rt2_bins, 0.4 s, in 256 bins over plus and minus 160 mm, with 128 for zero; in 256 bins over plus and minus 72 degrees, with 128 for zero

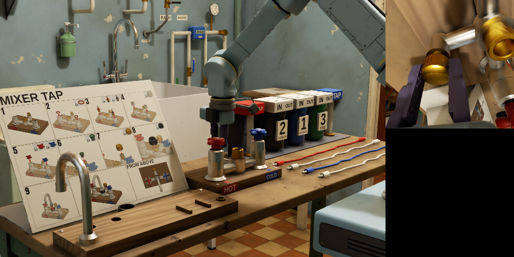R 598 2 74, 0 0 -100, -98 20 0, 28. Base. Camera -324 1041 399, 69 -69 -20, -71 -71 0

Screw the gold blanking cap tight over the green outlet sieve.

0 134 135 128 128 128 41 190 128 128 128
